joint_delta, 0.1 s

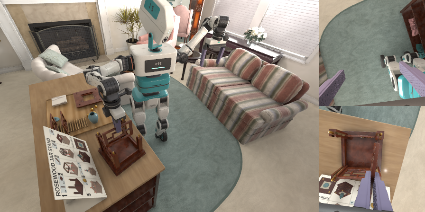R joints 105 42 -85 59 92 -109 -89, 560 -370 1122, 0 0 -100, 96 28 0, 7. L joints 8 137 24 104 -36 102 -152, 298 325 1266, 0 0 -100, 0 -100 0, 128. Torso joints 391. Base. Camera 1061 -381 1716, -68 31 -67, 36 93 6

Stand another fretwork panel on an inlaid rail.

R484464506484496515470493 L500500500500501500500500 B500500500
